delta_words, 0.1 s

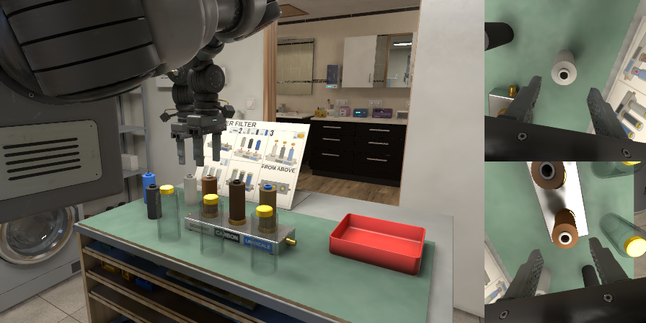R -92 196 853, -1 100 0, -54 0 -84, 60. L -173 236 1033, -1 100 0, 54 0 84, 59. Base. Camera 402, 0 23 97, 100 1 0

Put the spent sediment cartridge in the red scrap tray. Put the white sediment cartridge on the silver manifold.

R down 5 near 1 tipaway 0 L down 6 near 1 tipaway 0 B500500500
